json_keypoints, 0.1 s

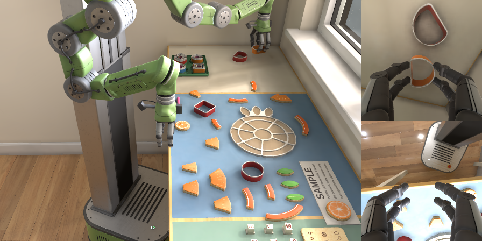R 240 -181 69, 0 0 -100, -33 95 0, 53, tips 18 -34 146, 18 35 146, -18 35 146, -18 -35 147. L 377 683 63, 0 1 -100, -65 76 1, 46, tips 19 31 146, 18 -31 146, -18 -31 147, -18 31 146. Base. Camera 621 -1024 825, -29 75 -60, 93 38 2
{"right": {"points": [240.0, -180.8, 188.8, 252.1, -215.4, 68.8, 228.3, -146.4, 68.7], "thumb": [18.3, -34.3, 146.1], "index": [18.4, 34.7, 146.1], "middle": [-18.4, 34.7, 146.3], "ring": [-18.4, -34.6, 146.6]}, "left": {"points": [377.4, 681.6, 182.9, 356.1, 707.7, 63.1, 398.7, 657.7, 62.7], "thumb": [18.5, 30.7, 146.1], "index": [18.4, -31.0, 146.1], "middle": [-18.4, -31.2, 146.6], "ring": [-18.4, 30.9, 146.4]}, "base": [0.0, 0.0, 0.000]}

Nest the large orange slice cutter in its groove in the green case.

{"right": {"points": [239.6, -180.9, 188.8, 252.0, -215.6, 68.9, 228.0, -146.2, 68.8], "thumb": [18.3, -33.9, 146.1], "index": [18.4, 34.6, 146.2], "middle": [-18.4, 34.1, 146.4], "ring": [-18.4, -34.2, 146.7]}, "left": {"points": [341.3, 651.7, 186.7, 325.6, 678.5, 66.7, 356.4, 624.0, 66.8], "thumb": [18.5, 29.4, 145.8], "index": [18.4, -28.8, 146.5], "middle": [-18.4, -28.9, 146.4], "ring": [-18.4, 28.2, 146.1]}}
